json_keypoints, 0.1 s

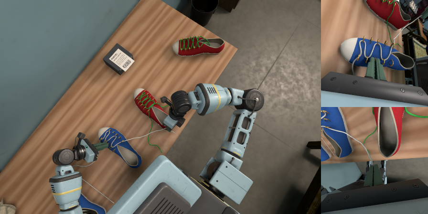R 360 -288 145, -12 44 -89, -7 -90 -43, 1. L 570 -37 72, -39 -61 -69, -90 9 43, 3. Base. Camera 350 -181 1175, 10 -16 -98, -80 -60 1
{"right": {"points": [374.2, -341.0, 251.7, 360.8, -279.0, 149.3, 359.4, -297.6, 140.3]}, "left": {"points": [616.6, 35.6, 155.4, 559.3, -35.9, 77.1, 580.1, -38.1, 67.2]}, "base": [0.0, 0.0, 0.000]}

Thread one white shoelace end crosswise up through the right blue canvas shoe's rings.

{"right": {"points": [368.0, -295.0, 243.8, 357.9, -231.8, 141.8, 356.9, -249.6, 132.8]}, "left": {"points": [617.0, 35.9, 155.9, 552.9, -34.9, 80.8, 587.3, -38.5, 64.5]}, "base": [0.0, 0.1, 0.000]}
